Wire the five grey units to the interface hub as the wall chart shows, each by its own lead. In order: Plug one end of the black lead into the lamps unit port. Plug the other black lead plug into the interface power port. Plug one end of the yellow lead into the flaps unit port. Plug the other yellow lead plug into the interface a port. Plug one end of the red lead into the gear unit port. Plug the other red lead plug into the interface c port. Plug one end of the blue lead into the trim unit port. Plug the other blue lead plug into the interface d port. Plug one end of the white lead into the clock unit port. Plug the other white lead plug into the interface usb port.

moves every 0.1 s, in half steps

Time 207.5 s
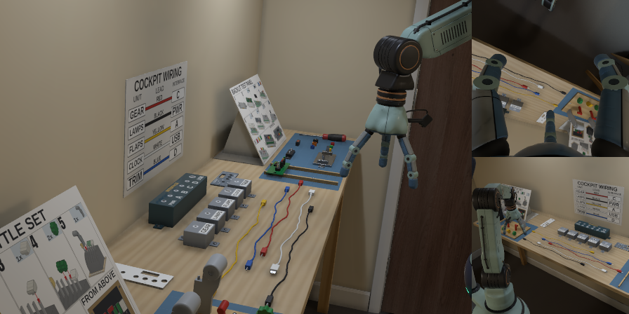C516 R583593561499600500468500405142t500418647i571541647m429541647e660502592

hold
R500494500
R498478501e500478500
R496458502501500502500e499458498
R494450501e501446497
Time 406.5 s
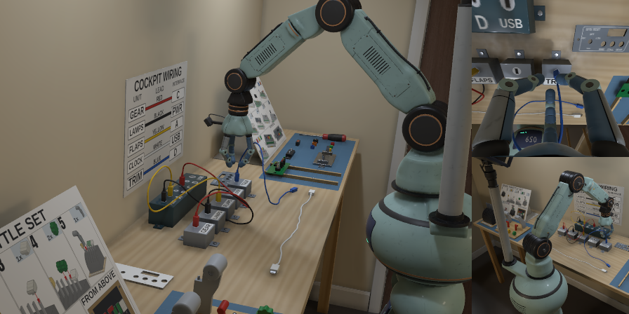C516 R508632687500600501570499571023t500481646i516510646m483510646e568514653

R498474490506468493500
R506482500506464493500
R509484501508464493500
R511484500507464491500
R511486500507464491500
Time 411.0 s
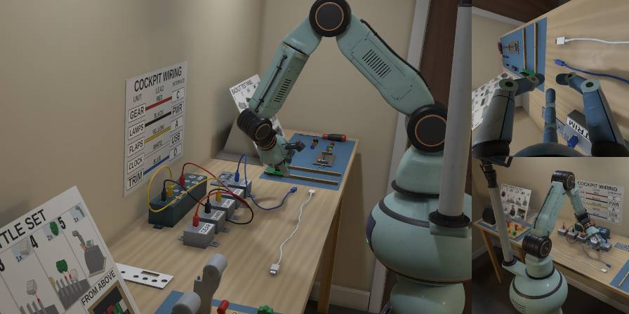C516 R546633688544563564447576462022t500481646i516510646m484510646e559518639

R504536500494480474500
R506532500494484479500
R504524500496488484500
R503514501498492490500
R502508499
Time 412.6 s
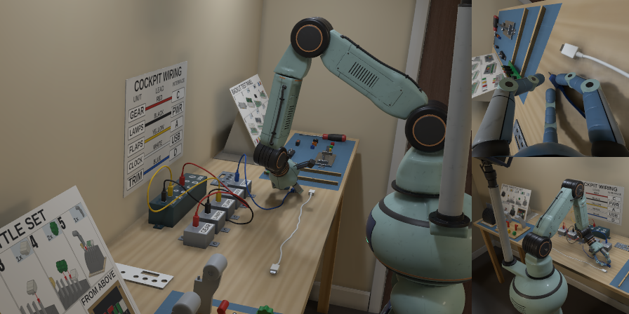C516 R556653702538557573474582449022t500481646i516510646m484510646e552532648

R501520504
R501512502
Ri500501501
R501504502m499503501
Ri500503501
Ri501504502m498504502
Ri501505502m498505502
hold
Ri501506502m498506502
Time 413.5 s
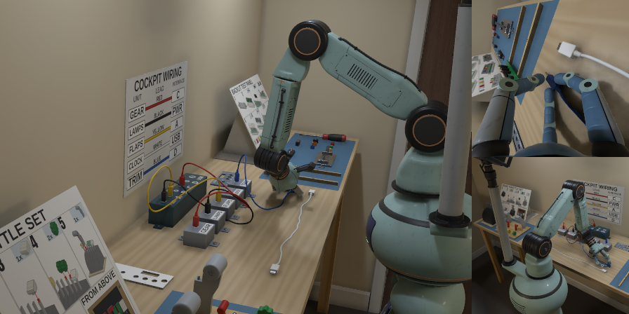C516 R556654702537557573474582449020t500481646i516507646m484507646e551534649

Rt500495500i491497500m508497500
Ri485494493m515494493
Rm514494493
Ri489497493m511498494
Ri489500495
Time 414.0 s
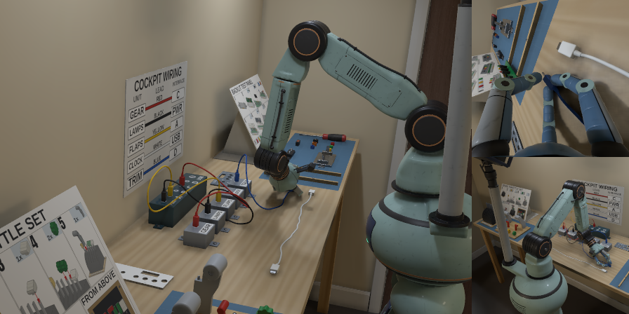C516 R556655702537557573474582449017t500476646i512503645m488503645e551534649

Ri490501496m511501496
hold
hold
hold
hold
R497470499498500501500
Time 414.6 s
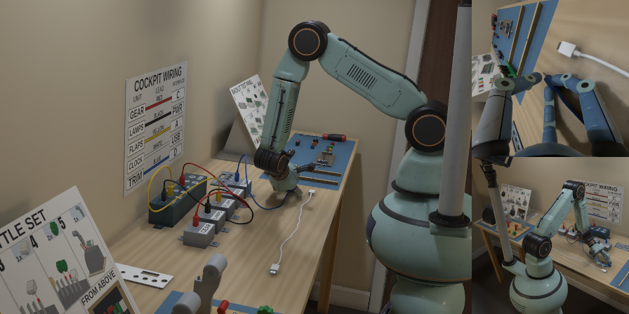C516 R556655702537557573474582449017t500476646i512504645m488504645e551534649

R495438498494500502500
R492412497490500506500
R487400494484500509500
R477394492480500508500
R470394488476502510500
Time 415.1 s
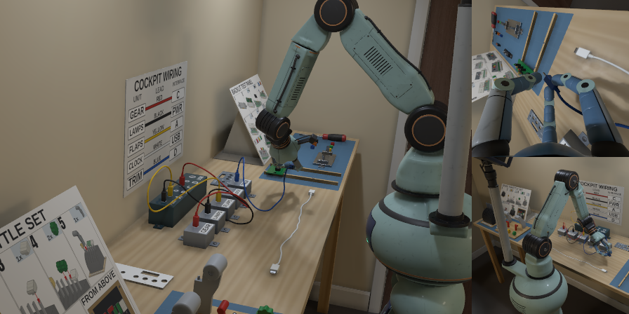C516 R552632700533567566470574440017t500476646i512504645m488504645e567512645

R460400486471502514500
R450410483469500514500
R438426480467500515500
R430444476465500516500
R425462474465500516500
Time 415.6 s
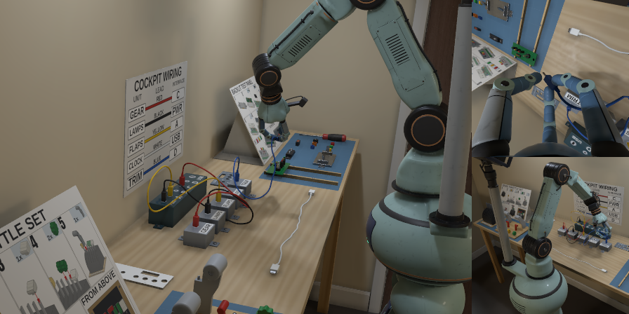C516 R538610695523587544461549422017t500476646i512504645m488504645e584499641

R422476473465502516500
R417488471464502517500
R415494470464500519500
R415498470464500519500
R415502470464500517500
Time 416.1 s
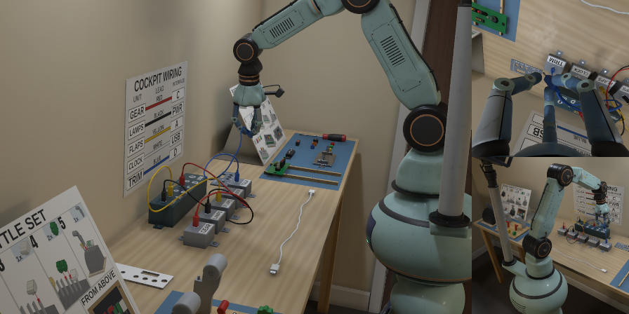C516 R516606686508599514455516412017t500476646i512504645m488504645e579502645

R415506470464500517500
R415508471464500519500
R420510472464500519500
R424514472464502519500
R428516475464502517500
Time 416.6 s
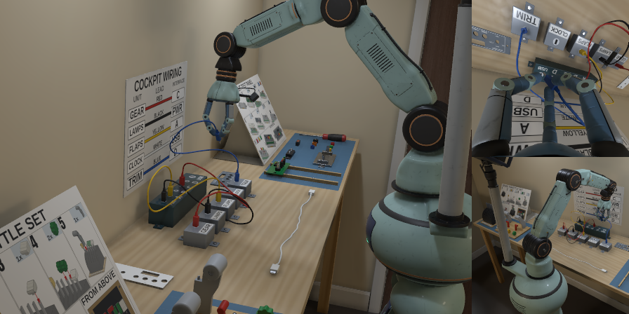C516 R493607677492598482456480412017t500476646i512504645m488504645e569512652

R435518477464500517500
R442522478464500519500
R450524483464502519500
R461530488465502516500
R470538490471500514500
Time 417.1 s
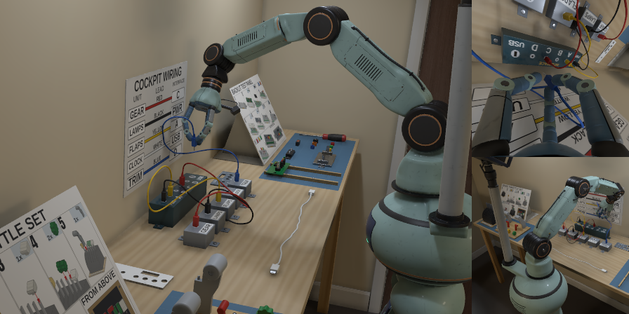C516 R478612671478585452462447424017t500476646i512504645m488504645e561526660

R483552496482500509500
R493564499491502504500
R499564498
R501556497
R502538499
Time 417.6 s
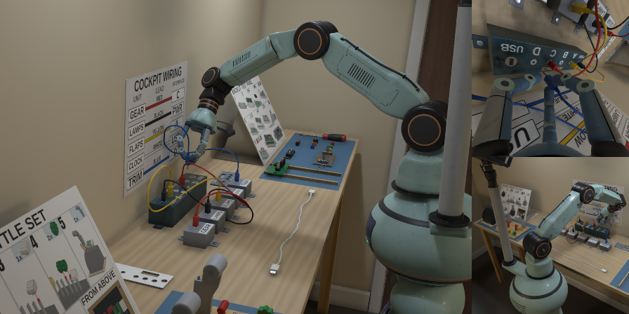C516 R475626670474580445464439429017t500476646i512504645m488504645e557535664

R500526500
R500514500
hold
R500502500
hold
hold
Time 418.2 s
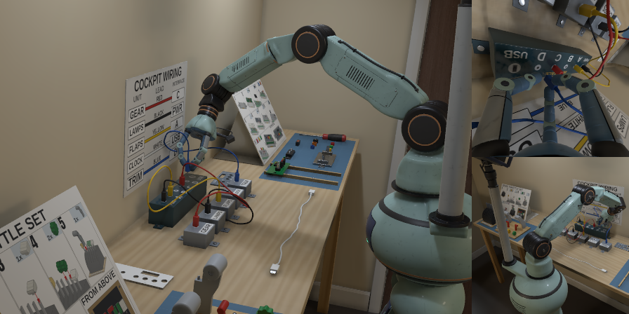C516 R475630670474580445464440429017t500476646i512504645m488504645e556537665

hold
hold
R501512504
R503522507
R502520506
R499512503
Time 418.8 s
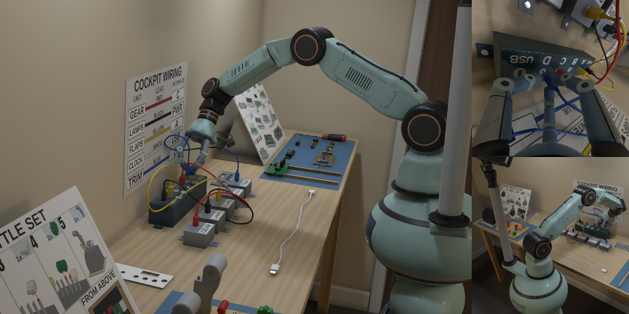C516 R476633671474580445464439429017t500476646i512504645m488504645e555539666

R497508497
R494508496
R495506498
R500506500
hold
